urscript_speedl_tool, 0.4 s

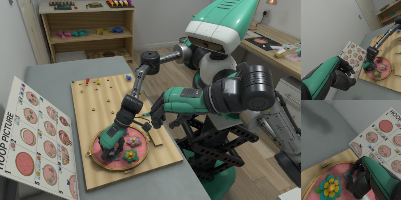R -104 653 478, 0 100 -1, -73 0 -69, 1, tips 18 34 106, 19 56 108, 7 44 63, -10 43 57, -22 42 51. L 63 347 365, -23 97 12, 88 26 -40, 12, tips 15 -33 125, 21 -60 125, 4 -60 126, -12 -61 122, -28 -63 109. Base. Camera 1504, 4 61 79, 100 -6 0

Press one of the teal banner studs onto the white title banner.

speedl(in_tool([-0.001, -0.001, 0.024, 0.00, 0.00, 0.00]), a=5) # right
rq_move(254) # right
set_thumb([0.001, -0.002, 0.002]) # right
set_index([0.000, 0.003, 0.002]) # right
set_middle([0.000, 0.002, -0.003]) # right
set_ring([0.000, 0.000, -0.003]) # right
set_little([0.000, 0.002, -0.002]) # right
speedl(in_tool([0.000, 0.000, 0.000, 0.00, 0.00, 0.00]), a=5) # left
rq_move(223) # left
set_thumb([0.000, 0.000, 0.000]) # left
set_index([0.000, 0.000, 0.000]) # left
set_middle([0.000, 0.000, 0.000]) # left
set_ring([0.000, 0.000, 0.000]) # left
set_little([0.000, 0.000, 0.000]) # left
set_base([0.000, 0.000, 0.000])
